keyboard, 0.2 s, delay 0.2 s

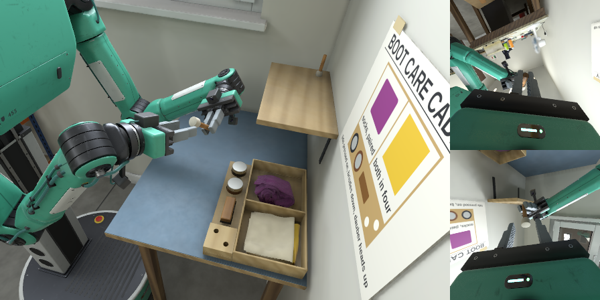R -69 362 471, 64 29 71, -76 19 62, 45. L -11 403 531, -26 10 -96, 82 -51 -27, 10. Base. Camera 731, 5 66 75, 100 -7 0

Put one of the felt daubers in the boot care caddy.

R> d10 f2 w11 x2 L> x10
